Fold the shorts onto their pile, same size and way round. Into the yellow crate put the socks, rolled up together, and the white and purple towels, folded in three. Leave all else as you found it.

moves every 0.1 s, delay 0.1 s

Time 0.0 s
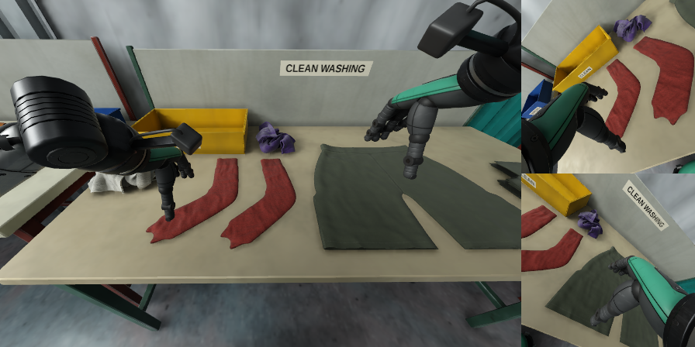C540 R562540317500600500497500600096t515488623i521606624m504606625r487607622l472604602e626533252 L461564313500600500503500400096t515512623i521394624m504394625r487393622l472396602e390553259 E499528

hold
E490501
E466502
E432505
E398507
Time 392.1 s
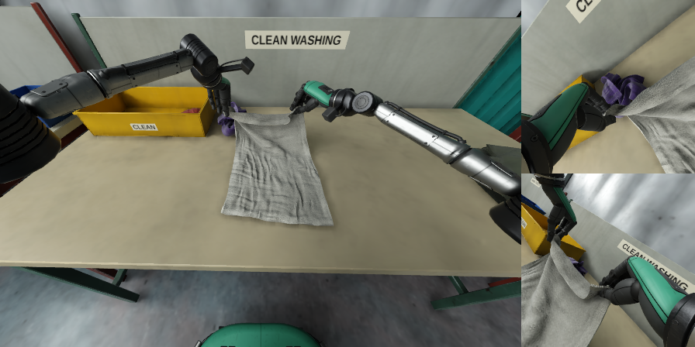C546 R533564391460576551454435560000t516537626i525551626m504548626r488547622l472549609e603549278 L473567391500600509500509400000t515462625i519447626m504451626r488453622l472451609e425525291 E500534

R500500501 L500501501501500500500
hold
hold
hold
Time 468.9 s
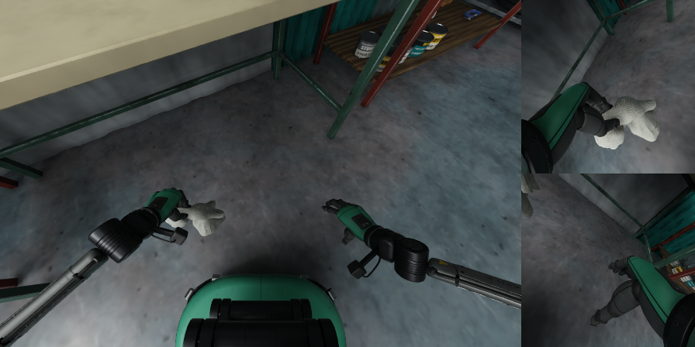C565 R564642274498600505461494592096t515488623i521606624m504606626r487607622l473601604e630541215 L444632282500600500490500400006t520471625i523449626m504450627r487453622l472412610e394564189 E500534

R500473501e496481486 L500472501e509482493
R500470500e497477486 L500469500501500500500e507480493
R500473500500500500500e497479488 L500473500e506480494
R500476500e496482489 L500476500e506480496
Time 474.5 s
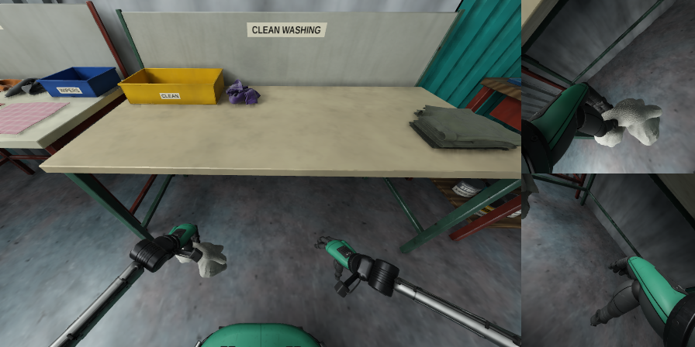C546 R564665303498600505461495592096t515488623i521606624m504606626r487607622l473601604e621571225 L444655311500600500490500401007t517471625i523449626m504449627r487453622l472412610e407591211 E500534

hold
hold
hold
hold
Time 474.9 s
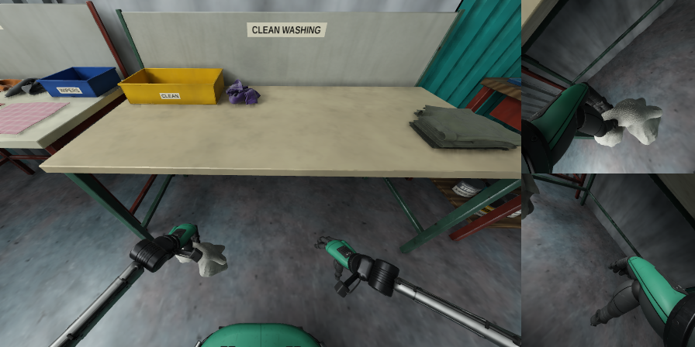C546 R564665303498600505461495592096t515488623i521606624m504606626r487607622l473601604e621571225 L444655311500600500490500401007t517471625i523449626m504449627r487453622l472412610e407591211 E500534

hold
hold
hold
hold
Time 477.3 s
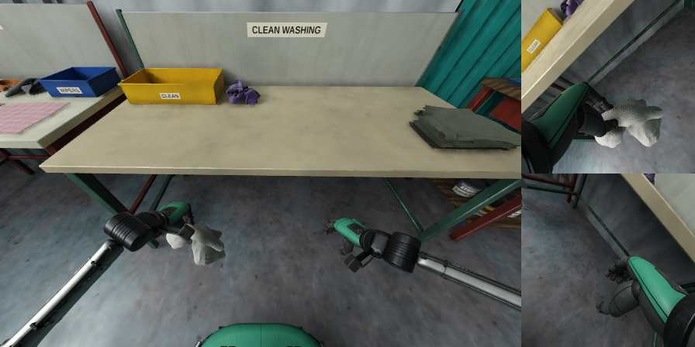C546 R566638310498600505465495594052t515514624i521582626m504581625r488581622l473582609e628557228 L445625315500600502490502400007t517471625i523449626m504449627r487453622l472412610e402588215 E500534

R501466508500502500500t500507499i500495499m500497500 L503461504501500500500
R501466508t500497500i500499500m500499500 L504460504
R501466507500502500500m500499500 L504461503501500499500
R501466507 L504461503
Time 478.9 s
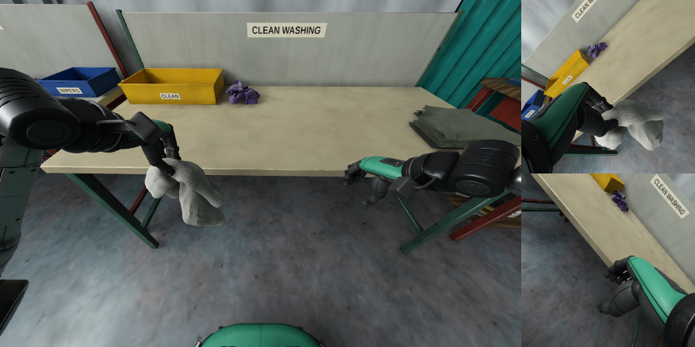C546 R566584320497600508465492593050t515515624i521579626m504579625r488580622l473582609e632530230 L454562321501599510486510402007t517470625i523449626m503449627r487453622l472412610e400576254 E500534

R500470504501498500500 L509462503502502499500e490462523
R500471504500498500500 L510462503502503499500e493462521
R501473504500498501500 L510462503502503500500e495462519
R501475505501498501500 L510462503502502500500e497463517
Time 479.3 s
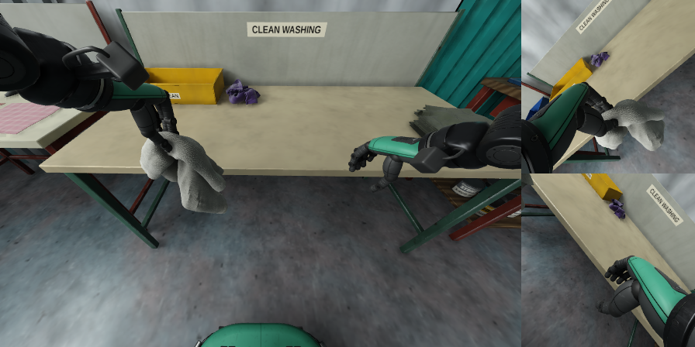C546 R566572321497600508463491592050t515515624i521579626m504579625r488580622l473582609e632530230 L458546322502599513482513402007t517470625i524449626m503449627r487453622l472412610e396560264 E500534

R500476505502498501500 L510462504503502499500e499463515
R499479505504497502500 L511463505503502498500e500465512
R499480506506495503500 L511463506504503499500e501467510
R499480507507495503500 L511463507504503499500e507472513
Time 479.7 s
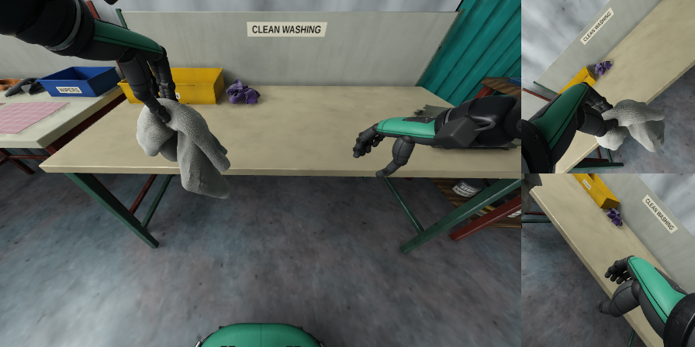C546 R566563323494599512459487590050t515515624i521579626m504579625r488580622l473582609e632532231 L462531324503599516480516403006t517470625i524448626m503449627r487453622l472412610e395545270 E500534

R498481508507495504500 L512464508504503499500e509475513
R497482509507495504500 L514465510504503498500e510475512
R496483510507494504500 L514464511505503498500e513476512
R495485510507494504500 L514465512505503499500e517480514
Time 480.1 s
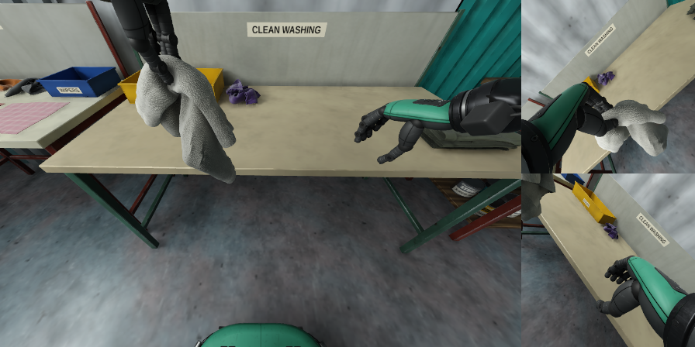C546 R565555327488597521454476585050t515515624i521579626m504579625r488580622l473582609e632529230 L468516328506598521476521405006t518470625i524448626m503449627r487453622l472412610e399533276 E500534

R495485511507495504500 L515465512505503499500e519481514
R495487511507496504500 L515468512504502499500
R495490509506496503500 L513472511504502499500
R496492507505496503500 L510478509503502499500
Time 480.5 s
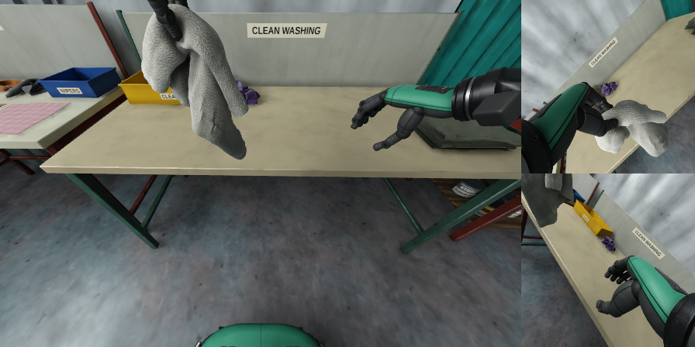C546 R562550332481594529449465579050t515515624i521579626m504579625r488580622l473582609e632534233 L473503333507596526473527407006t518470625i524448626m503449627r487453622l472412610e406525282 E500534

R497494505504497502500 L507484506
R498497503 L503491503502501499500
hold
hold
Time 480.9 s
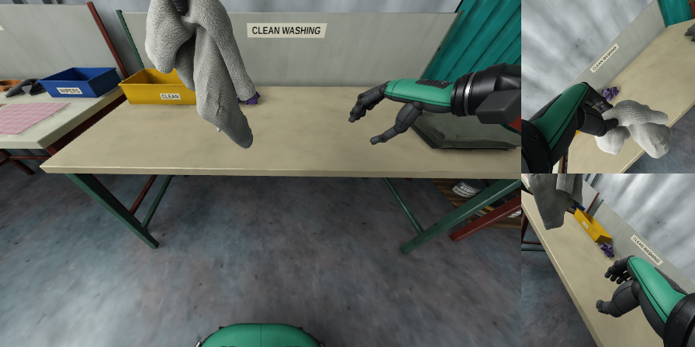C546 R561548334478592532447461576050t515515624i521579626m504579625r488580622l473582609e631537234 L476498336509596528472529409006t518470625i524448626m503449627r487453622l472412610e410521284 E500534

L500500499
hold
B502500500
B506500500
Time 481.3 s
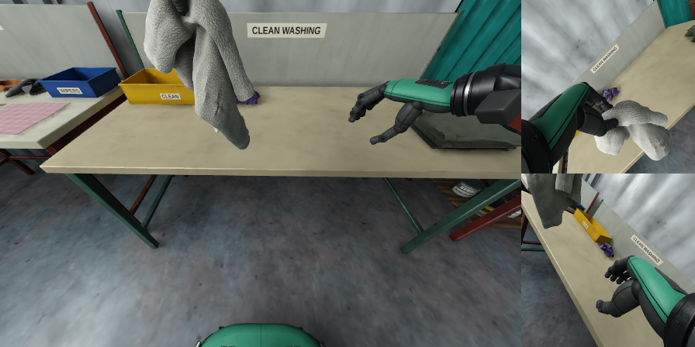C546 R561548334478592532448461576050t515515624i521579626m504579625r488580622l473582609e631537234 L476498336509595529472530409006t518470625i524448626m503449627r487453622l472412610e410522284 E500534

B512500500
B517500500
B521500500
B525500500
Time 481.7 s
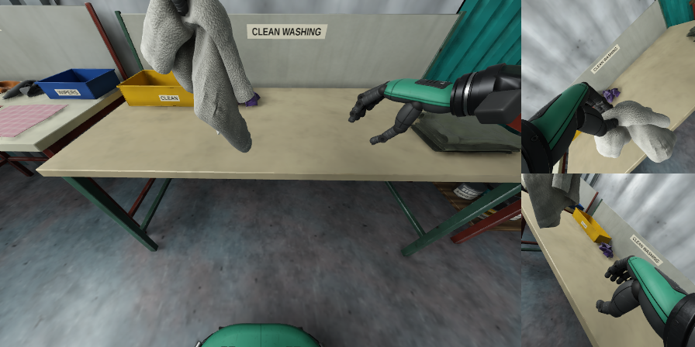C546 R561548334478592532448461576050t515515624i521579626m504579625r488580622l473582609e631537234 L476498336509595529472530409006t518470625i524448626m503449627r487453622l472412610e410522283 E500534

B530500500
B533500501
B536500501
B539500500
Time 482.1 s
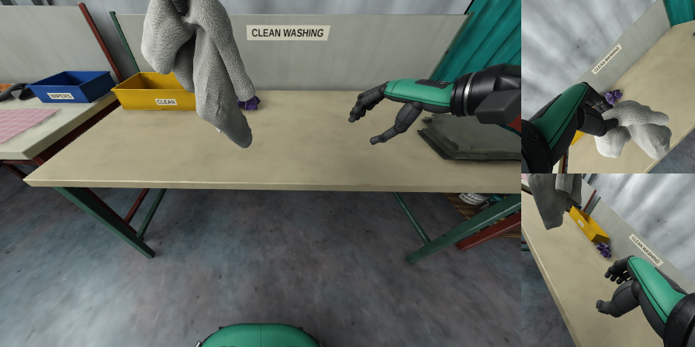C546 R561548334478592532448461576050t515515624i521579626m504579625r488580622l473582609e631537233 L476498336509595529472530409006t518470625i524448626m503449627r487453622l472412610e410522282 E500534

B541500500
B542500500
B543499500
B544499500
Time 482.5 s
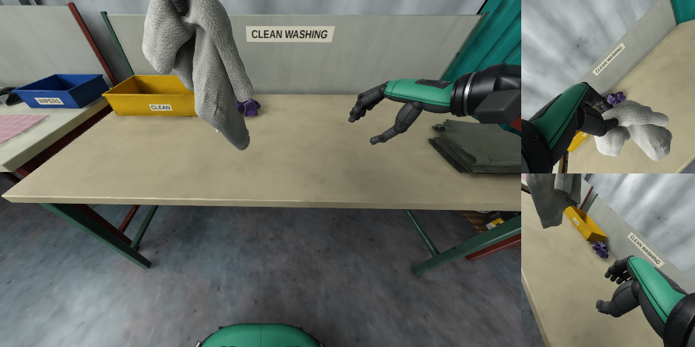C546 R561548334478592532448461576050t515515624i521579626m504579625r488580622l473582609e631537232 L476498336509595529472530409006t518470625i524448626m503449627r487453622l472412610e410522282 E500534

B543500501
B542500501
B540500500
B538500500
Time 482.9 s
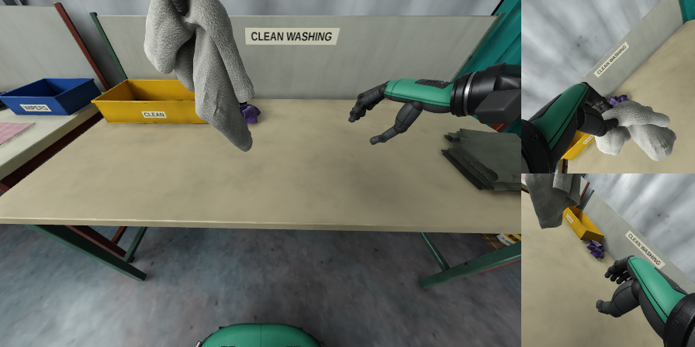C546 R561548334478592532448461576050t515515624i521579626m504579625r488580622l473582609e631537232 L476498336509595528472530409006t518470625i524448626m503449627r487453622l472412610e410522281 E500534

B535500500
B532500500
R500499499 B529500500
B524500500
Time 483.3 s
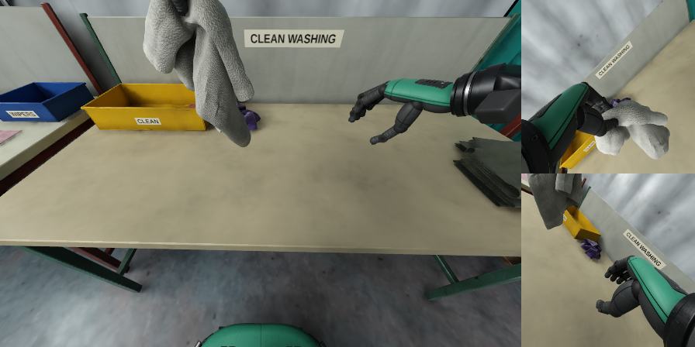C546 R561548334478592532448461576050t515515624i521579626m504579625r488580622l473582609e631537233 L476498336509595528472530409006t518470625i524448626m503449627r487453622l472412610e410522282 E500534

B520500500
B515500500
B510500500
hold
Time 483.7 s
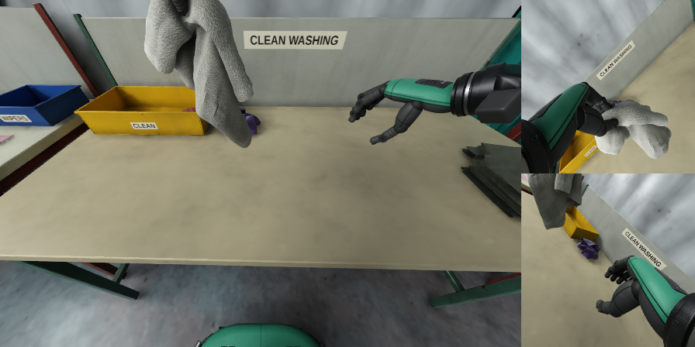C546 R561548334478592532448461576050t515515624i521579626m504579625r488580622l473582609e631537234 L476498336509595528472530409006t518470625i524448626m503449627r487453622l472412610e410522283 E500534

hold
hold
E501497
E509483
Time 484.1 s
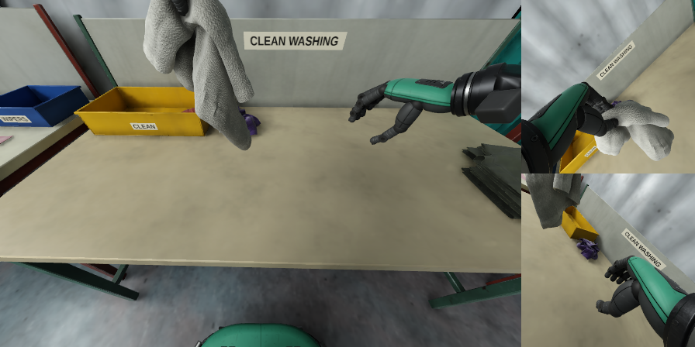C546 R561548334478592532448461576050t515515624i521579626m504579625r488580622l473582609e631537235 L476498336509595529472530409006t518470625i524448626m503449627r487453622l472412610e410522284 E500534

E519465
E525455
E520463
hold
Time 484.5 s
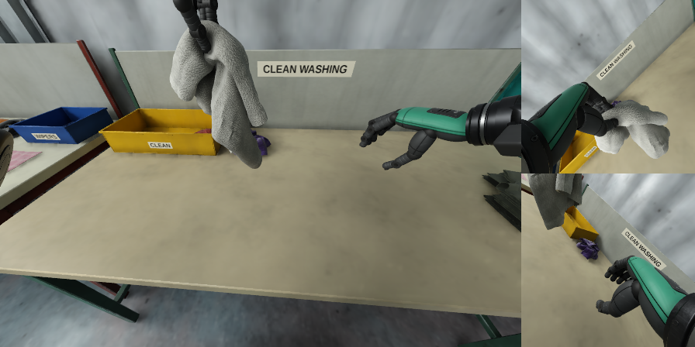C539 R568551328480592534453461579050t515515624i521579626m504579625r488580622l473582609e632540224 L483501336511595528466530411006t518470625i524448626m503449627r487453622l472412610e414525288 E504527

hold
hold
hold
hold
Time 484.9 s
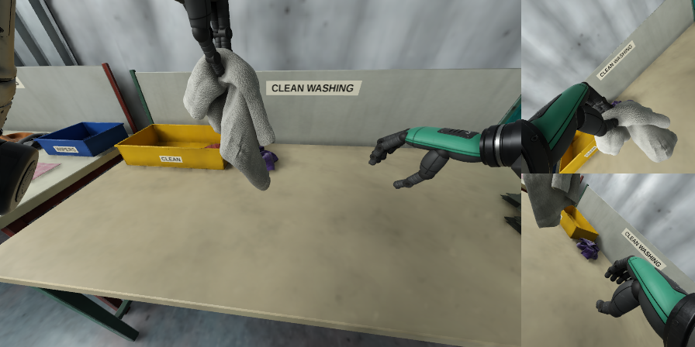C536 R571552326481592534455461580050t515515624i521579626m504579625r488580622l473582609e631541220 L486502336511595528463530412006t518470625i524448626m503449627r487453622l472412610e416526290 E506524

hold
hold
hold
hold
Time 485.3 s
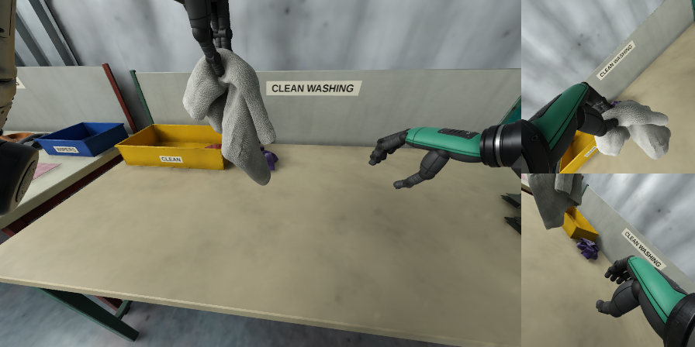C536 R571552326481592534455461580050t515515624i521579626m504579625r488580622l473582609e632541220 L486502336511595528463530412006t518470625i524448626m503449627r487453622l472412610e416526290 E506524

hold
hold
hold
hold
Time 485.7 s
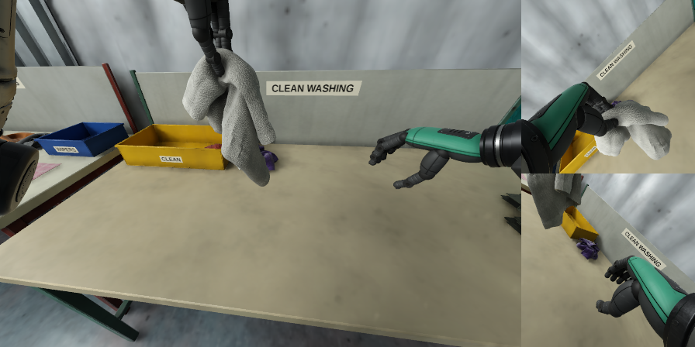C536 R571552326481592534455461580050t515515624i521579626m504579625r488580622l473582609e632541220 L486502336511595528463530412006t518470625i524448626m503449627r487453622l472412610e416526290 E506524

hold
hold
Re499509503
Re498517505
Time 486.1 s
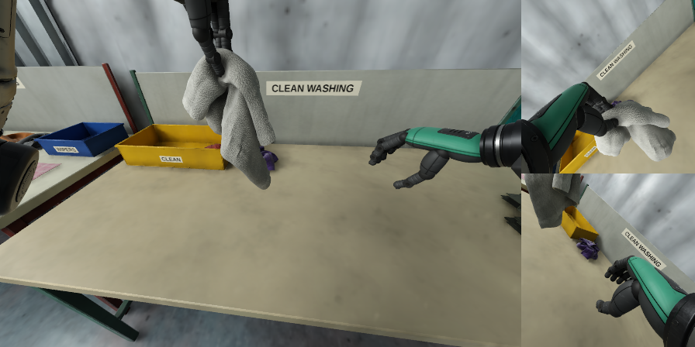C536 R571552326481592534455461580050t515515624i521579626m504579625r488580622l473582609e632541220 L486502336511595528463530412006t518470625i524448626m503449627r487453622l472412610e416526290 E506524

R500500499501499501500e497515504 L500498500
R498498499503498502500e500504495 L501494500
R496498497505497504500 L501490499501500499500
R493497496506496506500 L502487499502500499500
